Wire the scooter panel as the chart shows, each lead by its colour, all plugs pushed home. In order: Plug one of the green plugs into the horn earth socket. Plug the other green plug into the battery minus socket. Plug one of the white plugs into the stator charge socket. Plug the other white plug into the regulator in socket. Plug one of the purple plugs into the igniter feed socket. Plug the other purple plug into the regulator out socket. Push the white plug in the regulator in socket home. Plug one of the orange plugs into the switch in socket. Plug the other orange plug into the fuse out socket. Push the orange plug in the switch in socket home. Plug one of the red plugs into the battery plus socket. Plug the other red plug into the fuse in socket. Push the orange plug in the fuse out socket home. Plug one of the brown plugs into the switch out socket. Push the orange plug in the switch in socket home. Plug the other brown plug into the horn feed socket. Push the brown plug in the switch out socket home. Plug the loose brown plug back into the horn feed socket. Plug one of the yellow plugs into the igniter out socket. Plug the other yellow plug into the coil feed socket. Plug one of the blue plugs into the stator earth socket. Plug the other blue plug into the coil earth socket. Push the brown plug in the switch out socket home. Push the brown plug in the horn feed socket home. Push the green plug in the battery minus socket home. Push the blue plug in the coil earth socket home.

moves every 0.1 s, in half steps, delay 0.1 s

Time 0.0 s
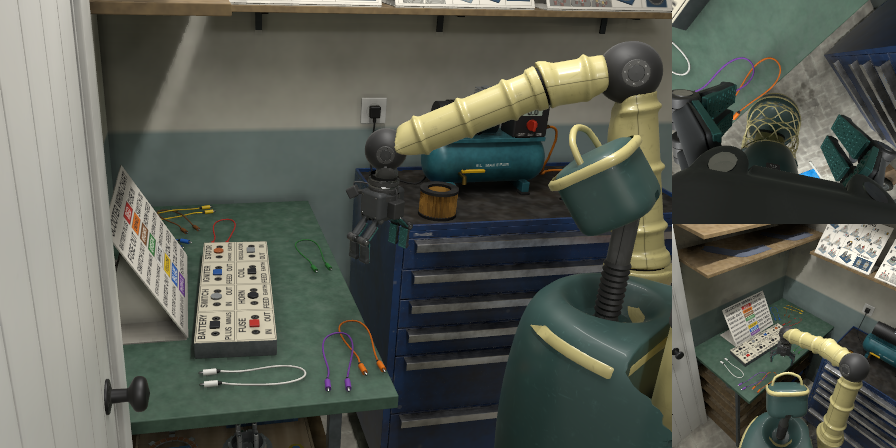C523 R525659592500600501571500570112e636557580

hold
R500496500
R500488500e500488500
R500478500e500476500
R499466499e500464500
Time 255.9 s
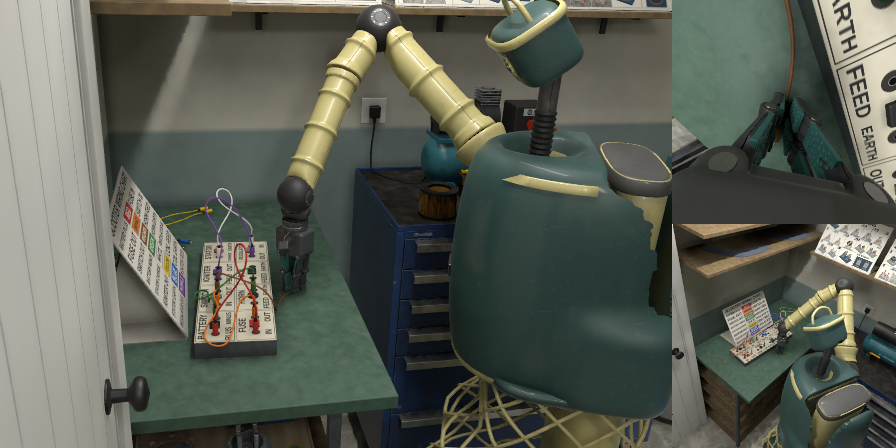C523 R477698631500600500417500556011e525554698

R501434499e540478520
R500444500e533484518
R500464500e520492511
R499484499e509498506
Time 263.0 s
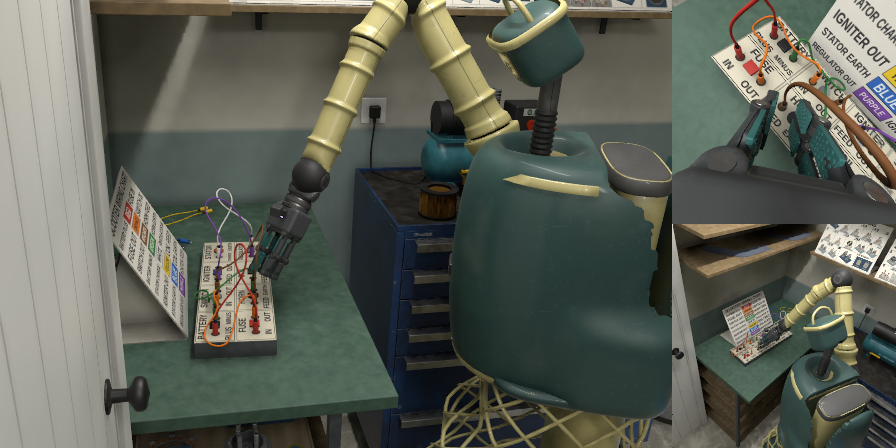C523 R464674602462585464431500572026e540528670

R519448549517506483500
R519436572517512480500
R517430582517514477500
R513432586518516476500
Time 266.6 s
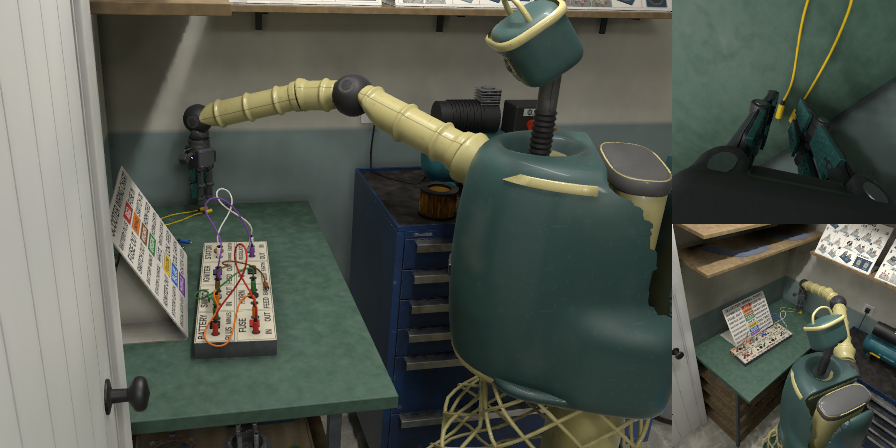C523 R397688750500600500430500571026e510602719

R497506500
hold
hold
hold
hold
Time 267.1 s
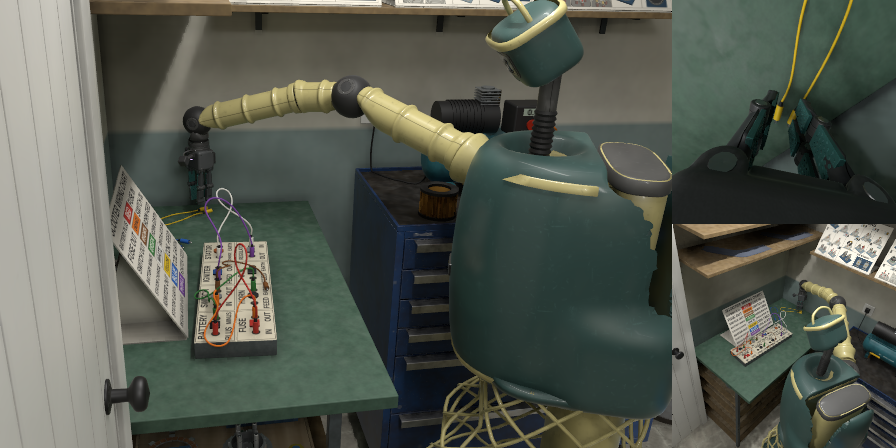C523 R396689750500600500430500571026e509603719

hold
R504486493
R511470483e517476511
R521444467
R534426455499502499500
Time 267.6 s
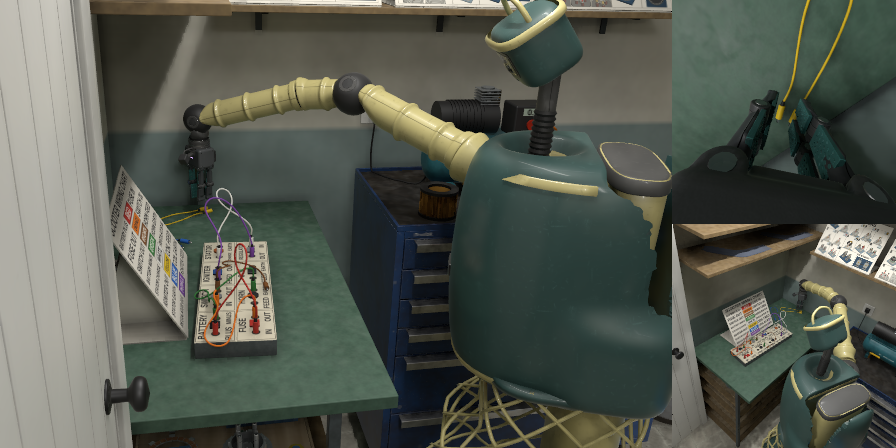C523 R398685747500600500430500571026e513597721

R546422442499510499500
R556430432500522500500
R565444429499536501500
R573456426497548500500e568418508
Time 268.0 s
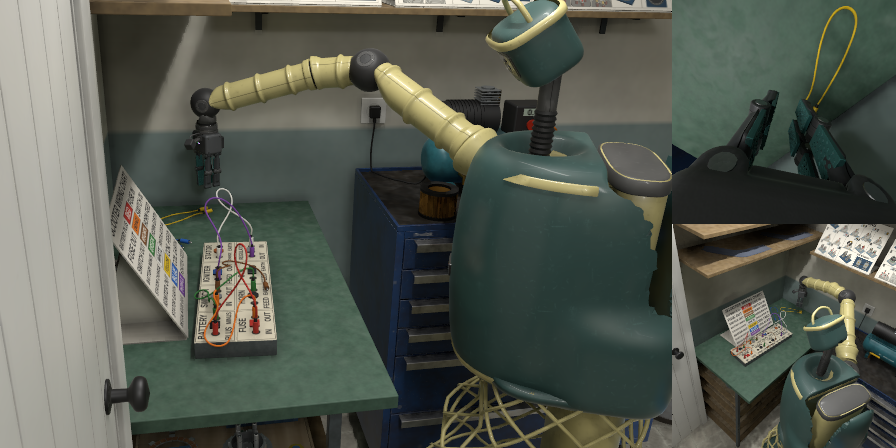C523 R408669735499600501438499579026e526577723

R579466426497556500500e568422503
R579472426497556500500e565424494
R580474425497556500500e562424486
R582474423497554500500e559424477
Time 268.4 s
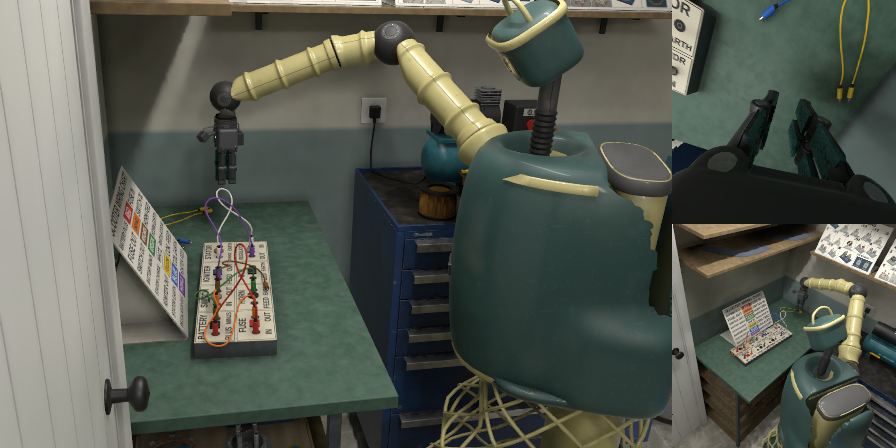C523 R425663719497600500474499597026e540560722

R583474425500554500500e558424467
R582474426500554500500
R576478421497556500500
R570482415499556499500
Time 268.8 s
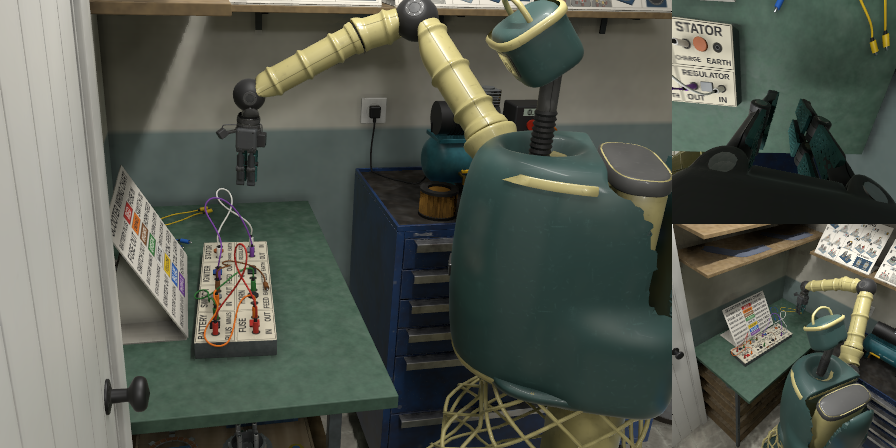C523 R442657704495600501514499599026e552544713

R559490409500560497500
R546494408500562497500e504440414
R532500408497564497500
R524506411497564497500
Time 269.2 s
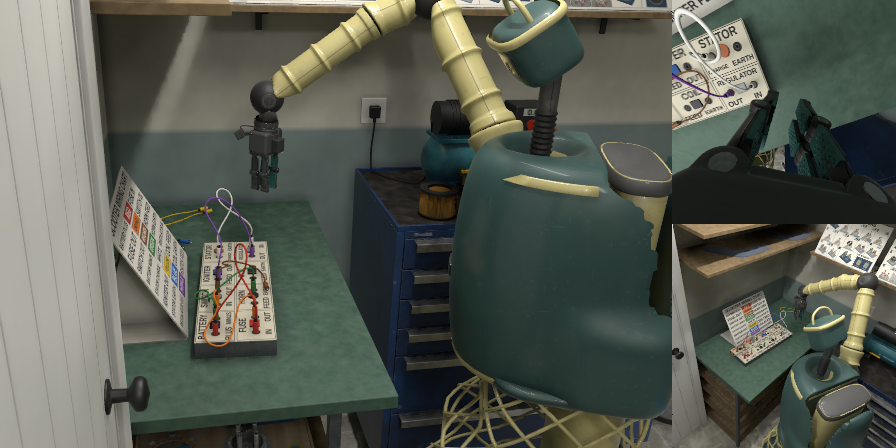C523 R454655684496600503555500583026e554530694

R517510409497564497500
R514510407497564497500
R512510405497564497500e478478400
R512512405497564497500
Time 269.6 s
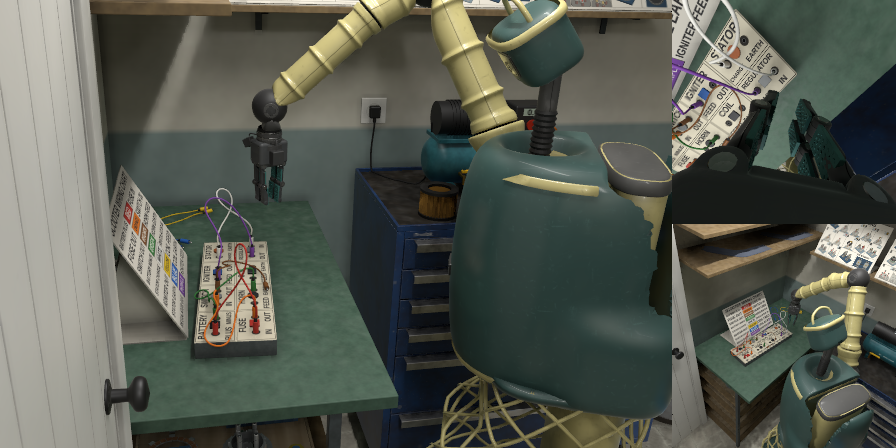C523 R457658665499600503588500548026e550523671

R505512404496564499500
R497510401497564500500
R483510398497562500500e473500394
R469512398497558500500e466510398
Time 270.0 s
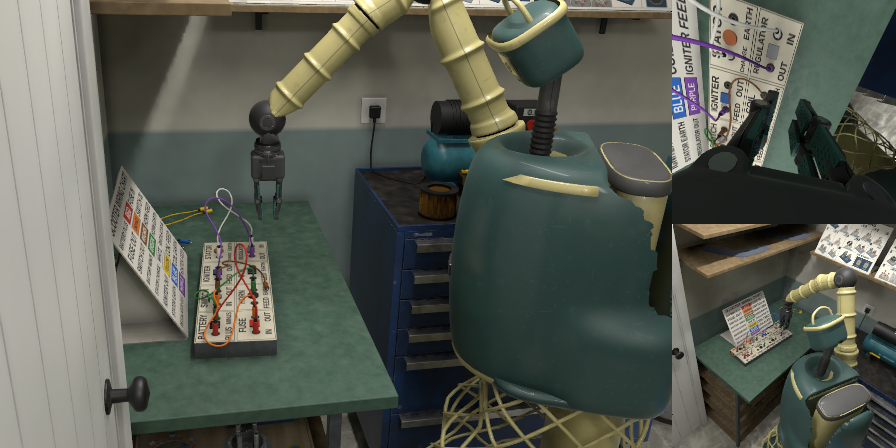C523 R458660644500600501600500502026e545521647

R454514404499554499500e460520398
R442514408500552500500e456530400
R433518414500548500500
R433524420499544501500e447542434
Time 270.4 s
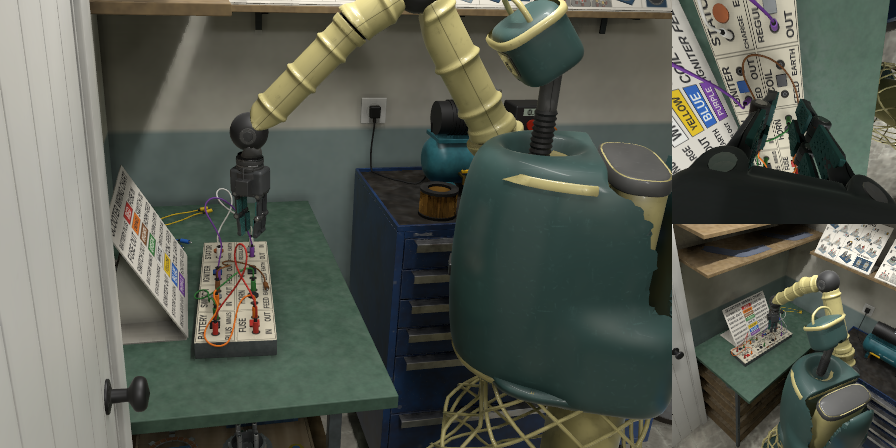C523 R447663623500600501592500462026e535527624

R442536439499530501500e448540473
R456544462499516501500e451536504
R474534480e465526519
R489520492e480512523
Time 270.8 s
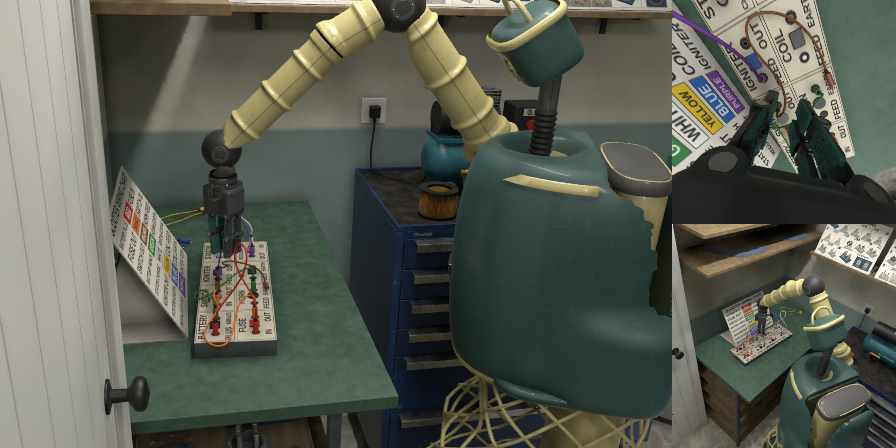C523 R436671612501600500583499444026e525535622

R497508497
R497506500
R497506500
hold
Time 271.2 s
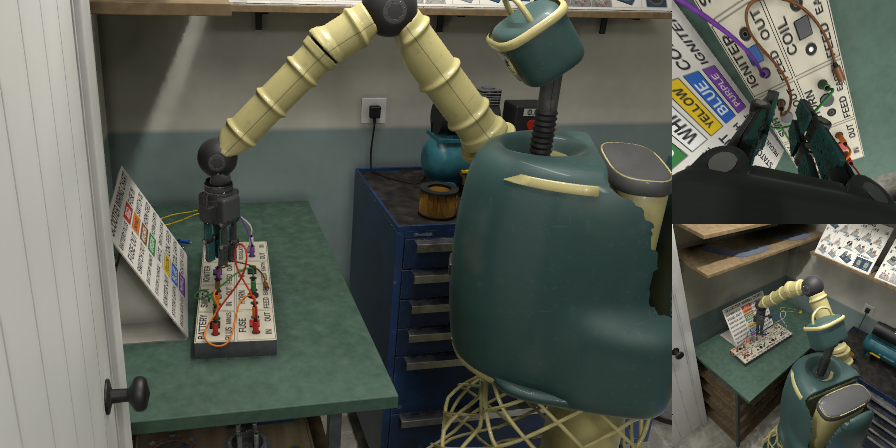C523 R435673611500600500583500445026e524536623

hold
hold
hold
hold
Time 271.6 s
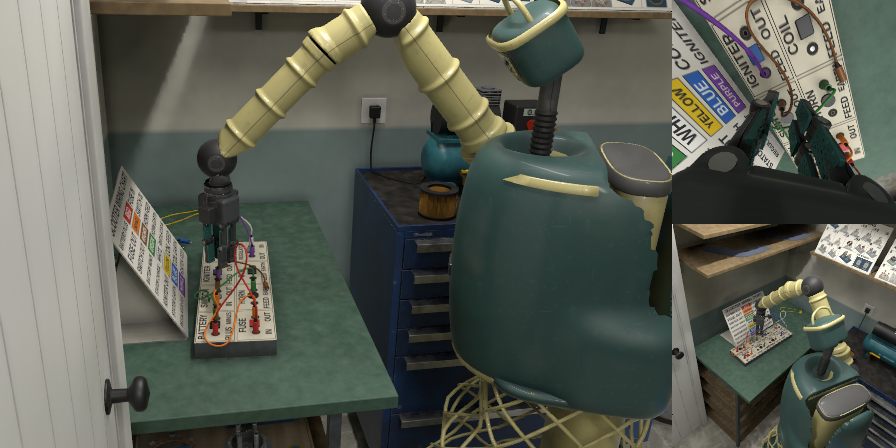C523 R435673611500600500583500445026e524536623

R500512500500500500496
R501524499
R501540499
R501548499
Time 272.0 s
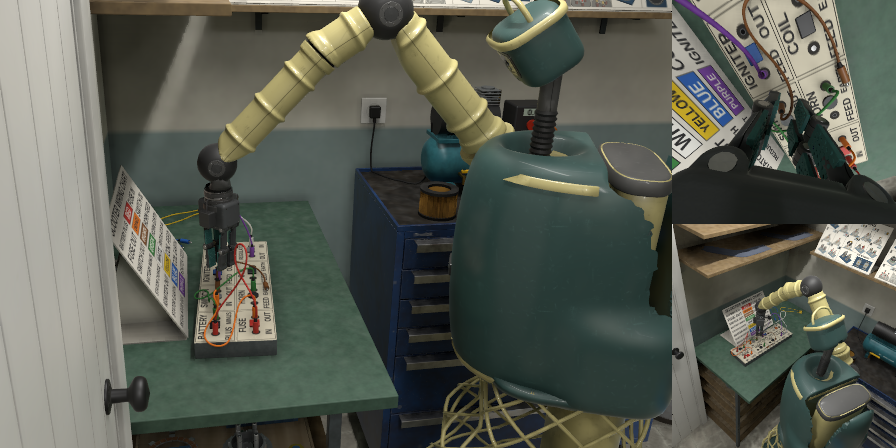C523 R435678611500600500583500445022e521538623

R503546500
R501538501
R501526501
R500516500
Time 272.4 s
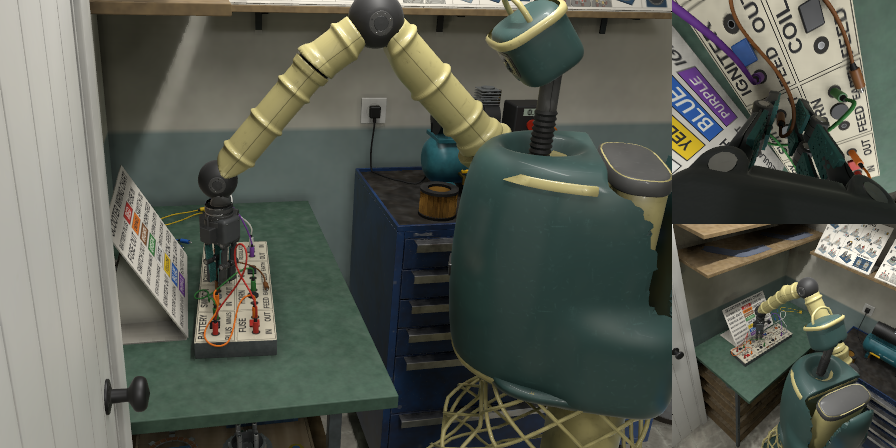C523 R435687611500600500583500445022e517542622

hold
hold
R500498500500500500478
hold
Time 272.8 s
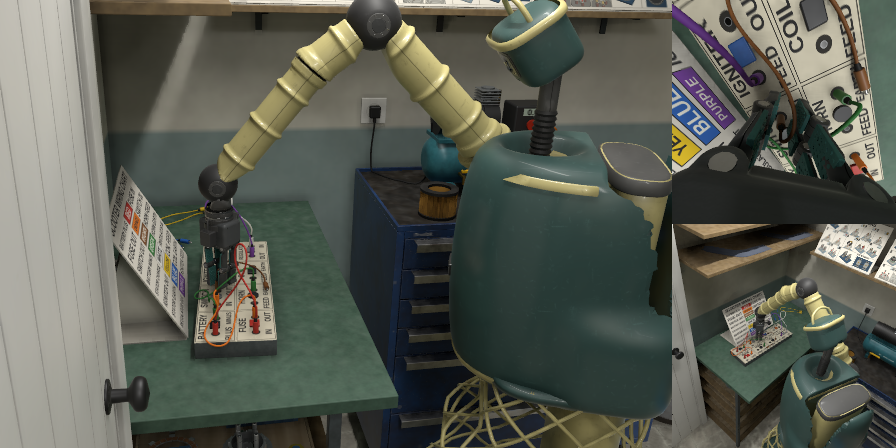C523 R435687611500600500583500445021e517543622

hold
hold
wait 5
R501504499
R501506499e496502507
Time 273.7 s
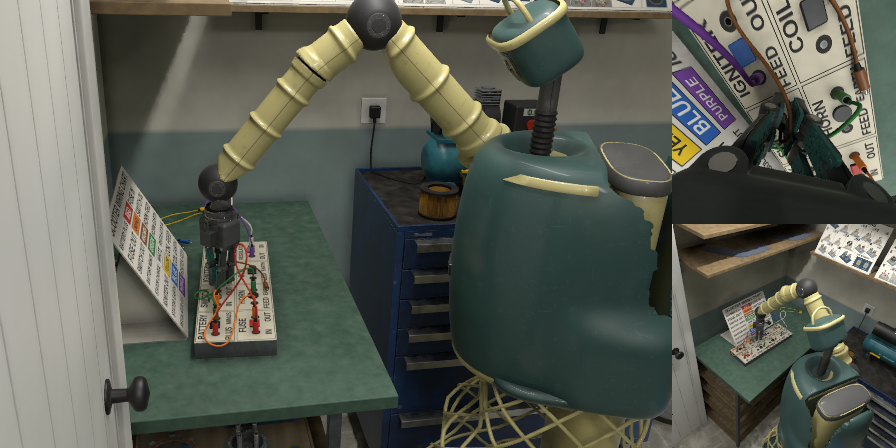C523 R435687611500600500583500445011e517543622

R501510499
R500514500
R500514500
R501514499
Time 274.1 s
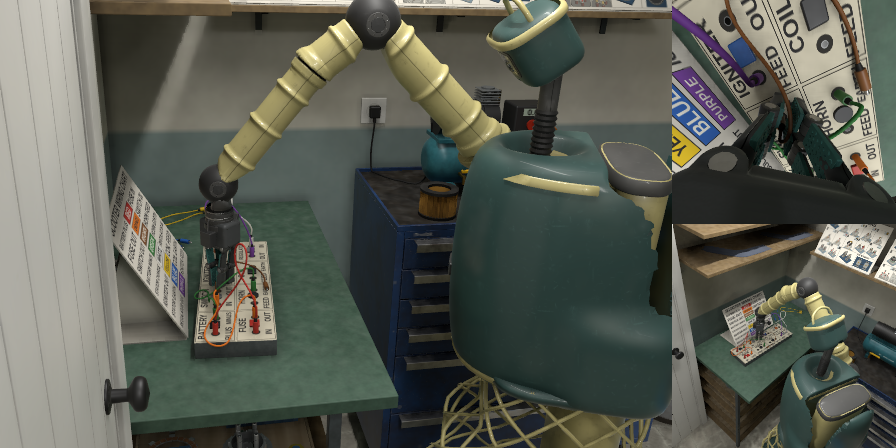C523 R435688611500600500583500445011e516543623

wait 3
R501508499
R501502499501500499515
hold
hold
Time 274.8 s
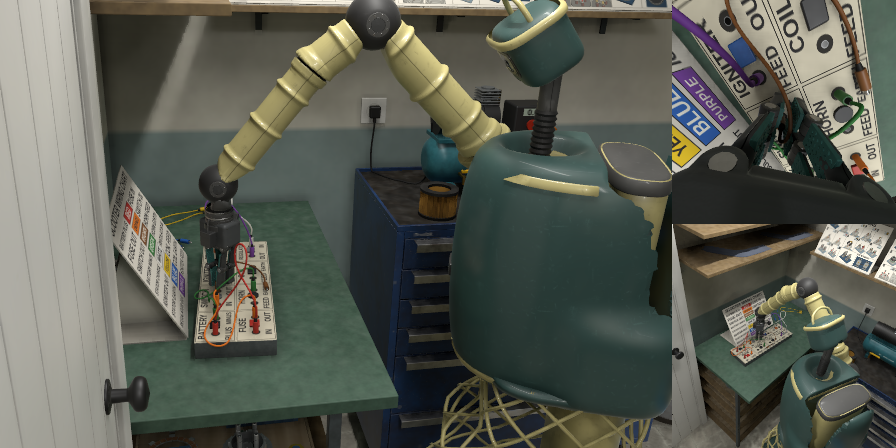C523 R435688611500600500583500445021e516543622

R500498500
R500496500
R500490500
R500480500
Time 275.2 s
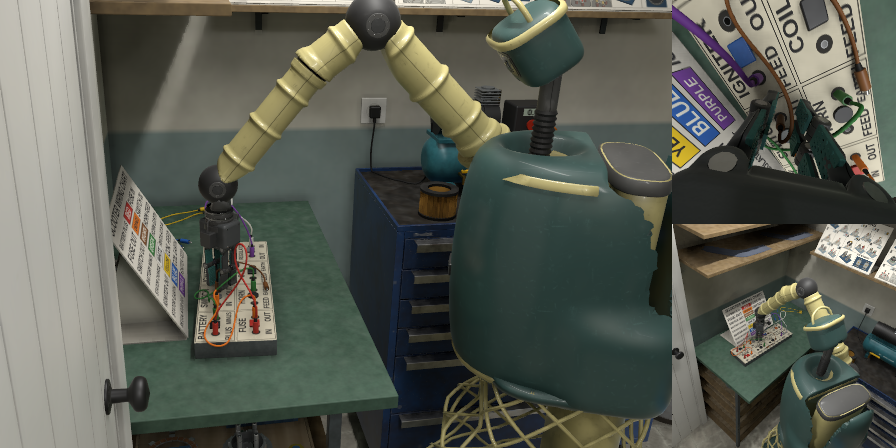C523 R435688611500600500583500445026e517542622

R500462500
R500448500
R501438499
R501436499500498500500e533472510
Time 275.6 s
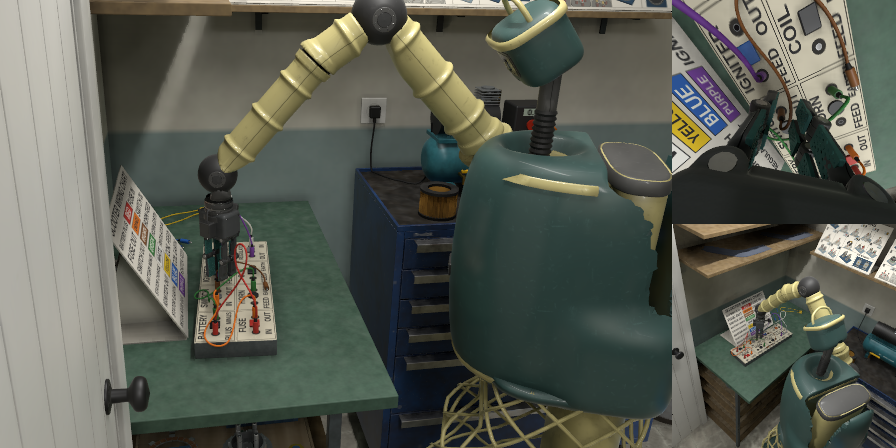C523 R435679611500600500583500445026e522537622

R510444504500488500500
R521456510500478500500
R531472514499472499500
R534486514499468499500
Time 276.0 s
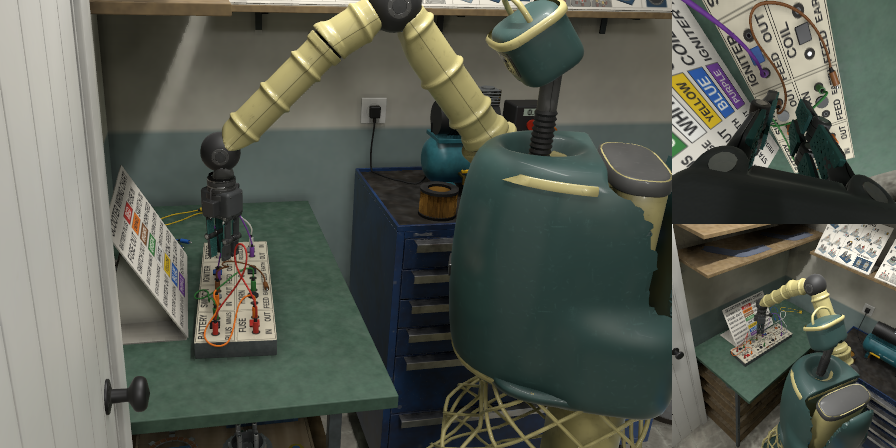C523 R438668612500600500589500454026e529531628

R535494515500466500500
R538498515500466500500
R540500514500468500500
R540500514500466500500e517488542
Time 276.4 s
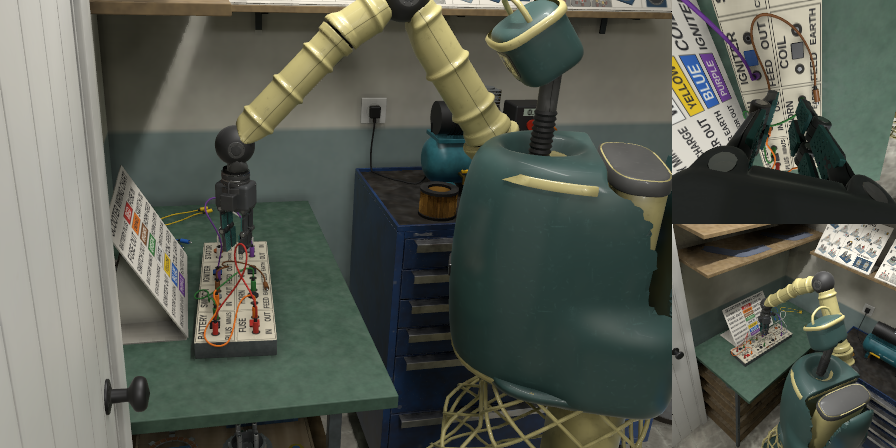C523 R446667616500600500598500478026e534528636

R537504514501466499500e516490544
R537508514500468500500e511494540
R534514511500468500500
R531518511500468500500
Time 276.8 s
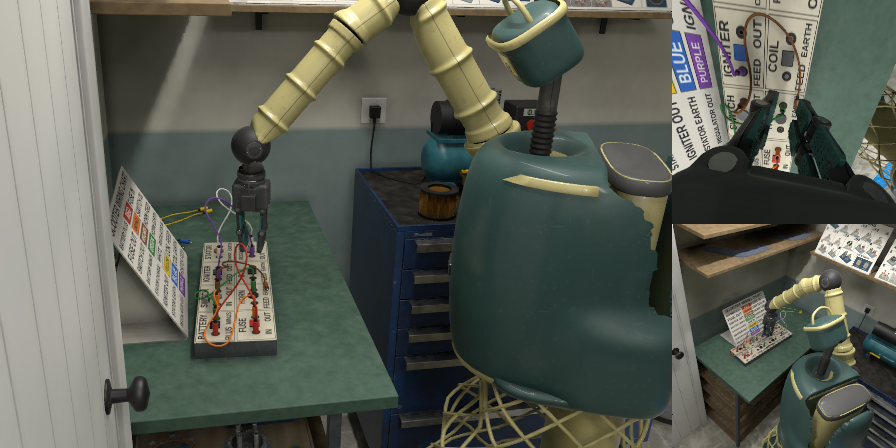C523 R454668619499600500600501503026e537526644

R524526507500470497500
R516528504499474499500
R507524504500484500500
R504516501
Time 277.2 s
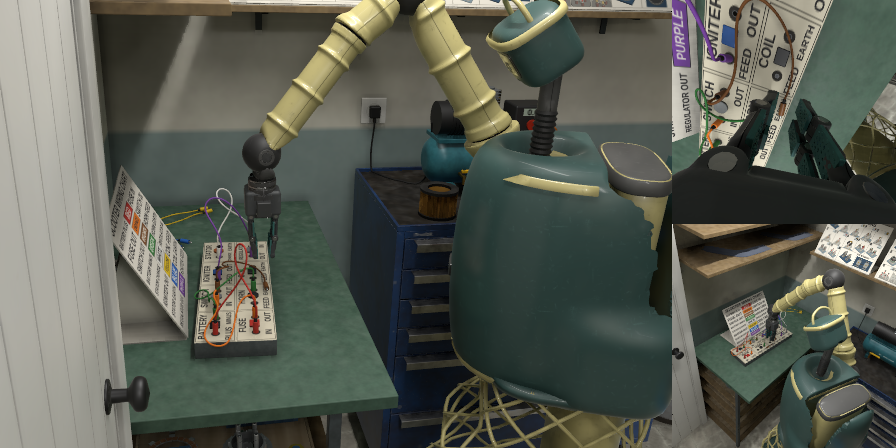C523 R459673620500600500597500523026e535527649

R504510499500498500500
R503506500
R501504501
hold
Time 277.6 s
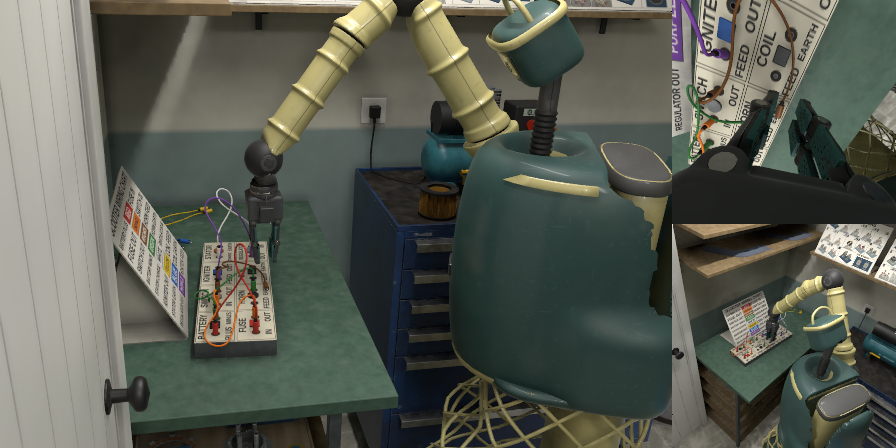C523 R459675621500600500597500525026e534528649

hold
hold
hold
R500500500500504500494
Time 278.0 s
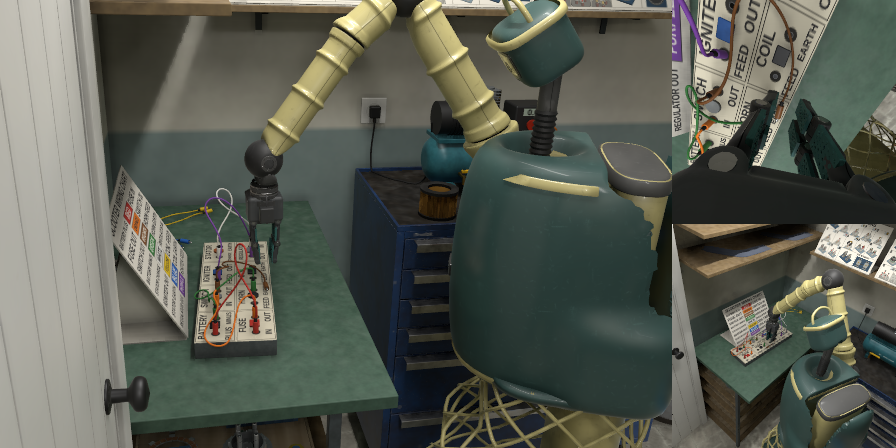C523 R459676620500600500597500525026e534528649

R501500499500510500500
R501500499500514500500
R503500500500516500500
R503500500500514500500
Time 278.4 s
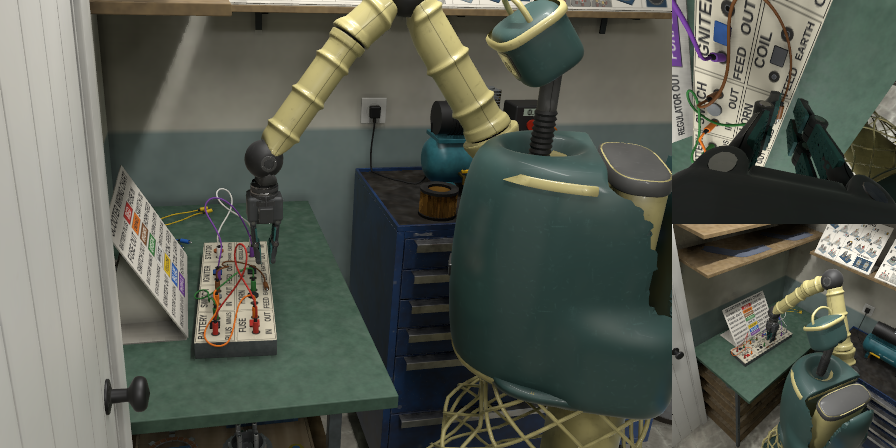C523 R460676620500600500598500517020e534527646

R501500499500508500500e499500496
R499504499e496504499
R499512499e492506497
R500524500e484512496
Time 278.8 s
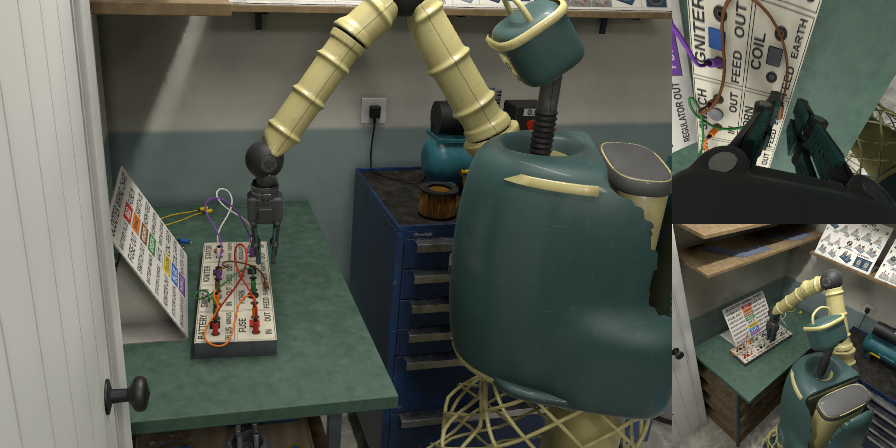C523 R460676620500600500599500512020e533528645

R500534500e477516494
R501544499e472520492
R500544500e470520490
R500540500e475518492
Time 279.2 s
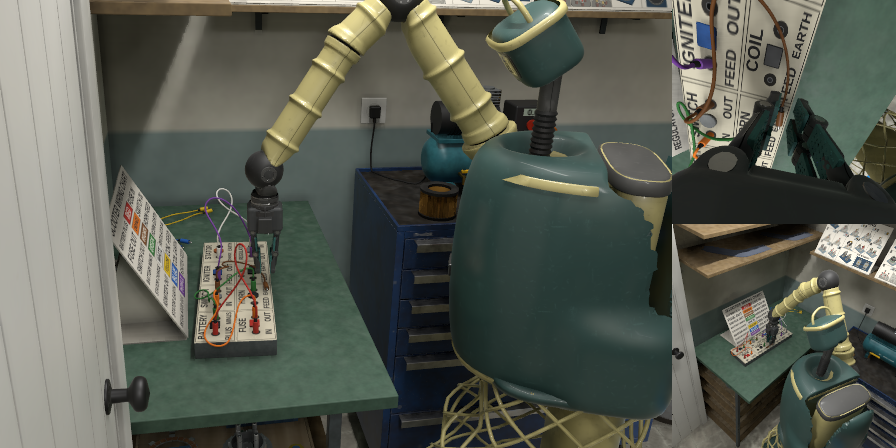C523 R460684620500600500599500512020e528532644

R500532500e479516493
R503522500e484512496
R500512500e492506497
R500504500e497504497
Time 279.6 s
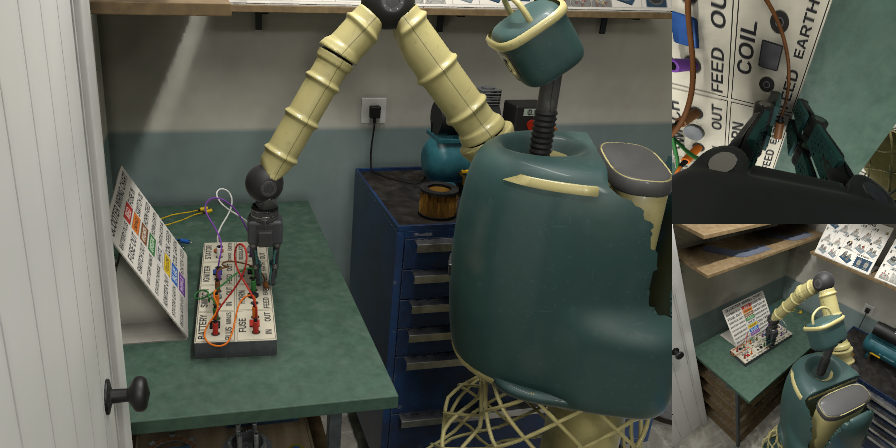C523 R460691620500600500599500512020e524535643

Re500502500
hold
hold
R500500500500502500488
